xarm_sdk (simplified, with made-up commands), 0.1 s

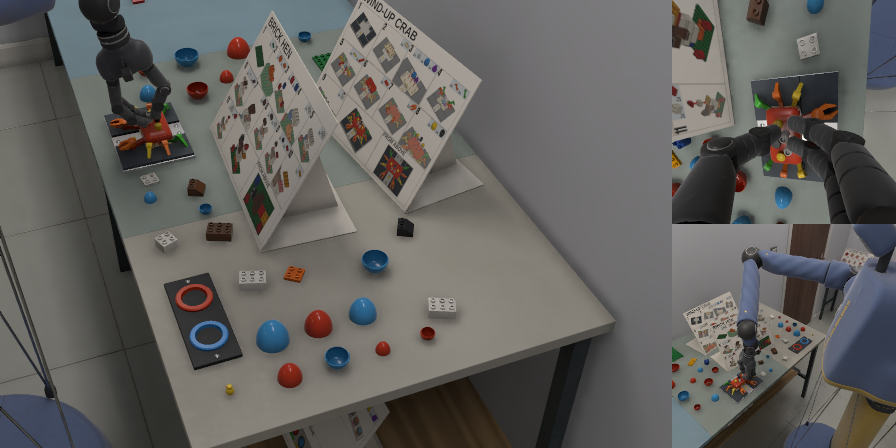R 571 29 883, 18 -14 -97, -81 54 -22, 6, tips 0 -15 177, 15 13 178, -15 14 178. Base. Camera -354 -1361 1999, 55 51 -66, 68 -73 1
arm.set_servo_cartesian([571.5, 29.4, 883.4, -167.0, -1.1, -124.2])
arm.set_gripper_position(35)
arm.move_thumb(0.0, -14.9, 176.5)
arm.move_index(15.2, 13.2, 177.8)
arm.move_middle(-15.2, 14.4, 177.9)
base.move(0.0, 0.0, 0.0)

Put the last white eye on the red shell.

arm.set_servo_cartesian([572.9, 32.7, 880.9, -167.2, -0.7, -124.1])
arm.set_gripper_position(19)
arm.move_thumb(0.0, -13.1, 175.8)
arm.move_index(15.2, 13.1, 177.9)
arm.move_middle(-15.2, 12.3, 177.1)
base.move(0.1, 0.0, 0.0)
